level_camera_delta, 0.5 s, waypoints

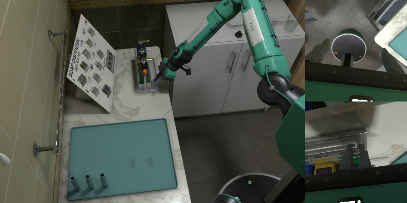R 17 1129 990, -58 81 -8, 13 0 -99, 15. L 141 814 174, 0 100 0, -56 0 83, 110. Base. Camera 1175, 0 79 61, 100 0 0

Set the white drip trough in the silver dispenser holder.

R546417504500500500584 L501500499
